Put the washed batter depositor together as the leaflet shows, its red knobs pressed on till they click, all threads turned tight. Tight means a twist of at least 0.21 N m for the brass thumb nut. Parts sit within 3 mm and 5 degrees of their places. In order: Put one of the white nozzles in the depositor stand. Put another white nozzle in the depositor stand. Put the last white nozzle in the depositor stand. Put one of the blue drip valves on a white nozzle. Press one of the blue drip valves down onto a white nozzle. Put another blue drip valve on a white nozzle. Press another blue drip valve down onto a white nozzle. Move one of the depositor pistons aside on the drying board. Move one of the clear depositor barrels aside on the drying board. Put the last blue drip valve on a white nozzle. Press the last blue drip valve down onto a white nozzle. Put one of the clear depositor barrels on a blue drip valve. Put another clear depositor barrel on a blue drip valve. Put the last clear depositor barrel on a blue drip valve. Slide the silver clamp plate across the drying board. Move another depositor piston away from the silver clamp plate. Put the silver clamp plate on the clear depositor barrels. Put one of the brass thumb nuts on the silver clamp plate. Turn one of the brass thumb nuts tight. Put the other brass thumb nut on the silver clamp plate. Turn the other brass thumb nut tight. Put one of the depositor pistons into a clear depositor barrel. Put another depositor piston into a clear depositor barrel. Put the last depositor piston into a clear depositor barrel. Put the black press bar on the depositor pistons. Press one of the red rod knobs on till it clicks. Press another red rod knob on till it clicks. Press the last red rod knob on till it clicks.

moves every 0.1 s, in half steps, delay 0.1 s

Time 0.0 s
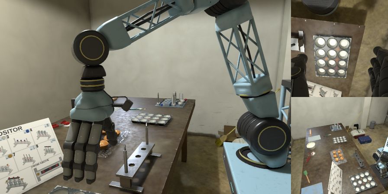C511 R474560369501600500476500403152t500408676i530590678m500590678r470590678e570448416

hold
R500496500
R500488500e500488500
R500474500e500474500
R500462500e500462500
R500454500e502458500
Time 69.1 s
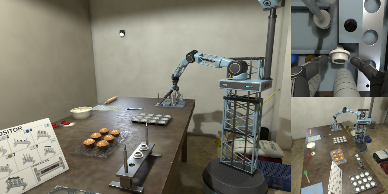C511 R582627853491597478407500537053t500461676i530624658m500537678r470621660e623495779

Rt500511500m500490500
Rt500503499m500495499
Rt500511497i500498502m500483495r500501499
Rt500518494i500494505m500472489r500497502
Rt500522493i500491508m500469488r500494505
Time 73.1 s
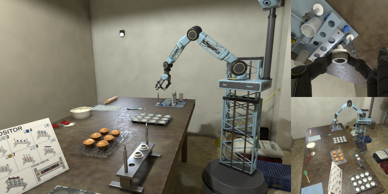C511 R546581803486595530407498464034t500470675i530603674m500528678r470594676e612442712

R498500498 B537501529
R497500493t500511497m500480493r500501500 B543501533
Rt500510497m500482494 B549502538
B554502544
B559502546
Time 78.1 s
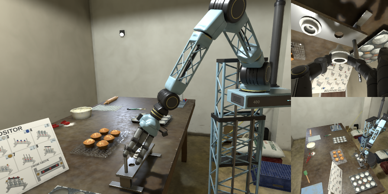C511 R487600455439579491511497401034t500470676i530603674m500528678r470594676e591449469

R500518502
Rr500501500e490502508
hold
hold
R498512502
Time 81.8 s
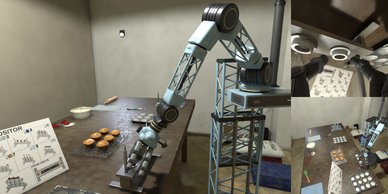C511 R486611455439579491512498401053t500460676i530624657m500537678r470624657e586457468

R500480500
hold
R500498500
hold
hold
R500480500t500504500m500496500
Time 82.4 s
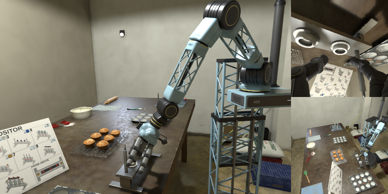C511 R487608455440579491512498401053t500460676i530625657m500537678r470625657e587453469

R500460500t500507500m500494500
R502436500t500505500
R499424504500502498500t500505500m500494500
R491420523501504494500t500505500m500495500
R485426544502508488500t500503500i500499501m500496499
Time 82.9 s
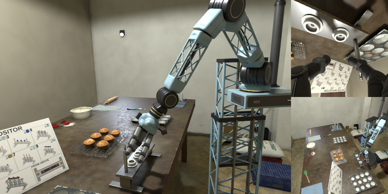C511 R486594456440580492511498401040t500467676i530625657m500530678r470625657e593445472

R473440568501510484500t500511497i500495504m500484495r500496504
R466458583500512480500t500502500i500499500m500499500r500499500
R462482592501514478500t500508498i500498502m500490497r500497502
R464504593501514478500t500497501i500503498m500507502r500502498e456508552
R471520578500512480500e455520539
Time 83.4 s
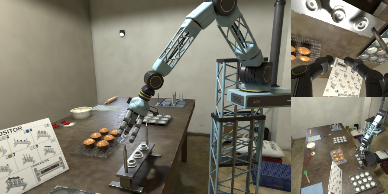C511 R478584478455589499499498400022t500474675i530624658m500520676r470622659e588437489

R477528561501508484500i500501499e456524532
R485532540500506490500e465524519
R492528519e478518508
R499516506i500502498e489510502
R500504502500500500500e496502499
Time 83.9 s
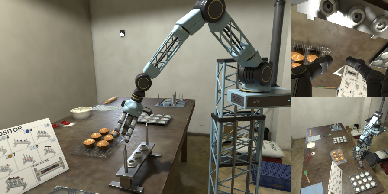C511 R475591487463593501494498400033t500471676i530623659m500527678r470625657e581442494

hold
hold
hold
B497500497
B490500493
B483500487
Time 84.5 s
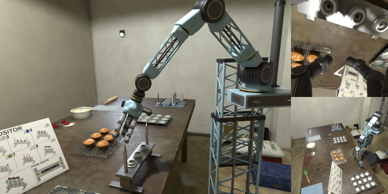C511 R474591488463593501494498400033t500471676i530623659m500527678r470625657e580442494

B476500482
R500498502500500500500 B469501477
R500498502 B462501473
B456501469
B451501464
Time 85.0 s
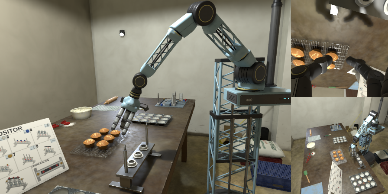C511 R469590517463593504486499401033t500471676i530623659m500527678r470625657e575442514

B446502458
R502500502 B441502454
B437503452
B433503450
B430503448
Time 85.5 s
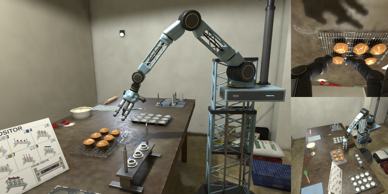C511 R465591578464593510471499404033t500471676i530623659m500527678r470625657e569442558

B428503447
R502498502 B427504444
B427504443
B427504445
B427504446
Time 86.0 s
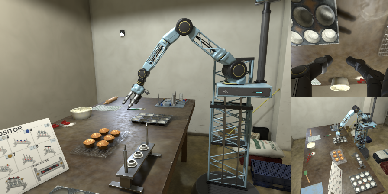C511 R474591656467593517452499412033t500471676i530623659m500527678r470625657e572442616

B428504447
B431504448
B434504451
B437503454
B441503458
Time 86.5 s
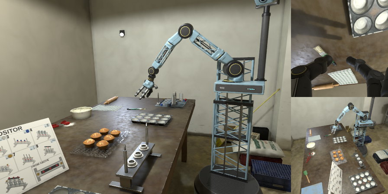C511 R501591736471593523434499425033t500471676i530623659m500527678r470625657e590442680

B446503460
B451502463
R499500496 B457502469
B463502473
B469501478
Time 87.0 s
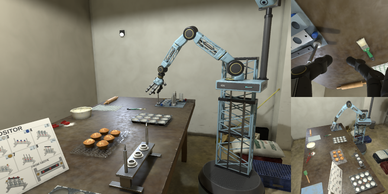C511 R525591780474593527425498434033t500471676i530623659m500527678r470625657e604442709

B476501485
R499498496 B483501489
B491501493
hold
hold
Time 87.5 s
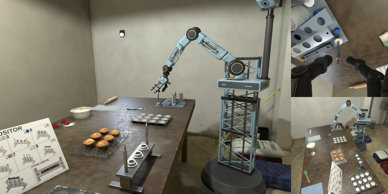C511 R538590798476593528421498438033t500471676i530623659m500527678r470625657e613442723

hold
hold
hold
hold
hold
